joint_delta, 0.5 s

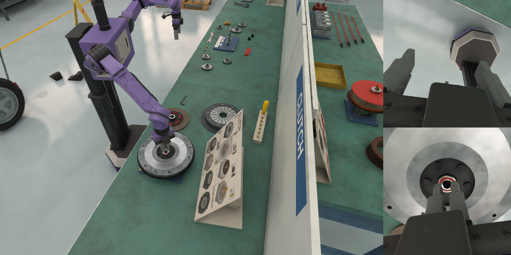R joints 140 41 -18 73 -2 -66 43, 477 -598 99, 0 0 -100, -82 -58 0, 13. L joints 170 79 22 120 -36 -116 72, 401 366 211, 0 0 -100, 0 -100 0, 94. Torso joints 759. Base. Camera 688 -1233 927, -9 68 -73, 99 10 -2

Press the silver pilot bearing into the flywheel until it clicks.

R459514517488499527489500 L497496502499500504498500 B500500500
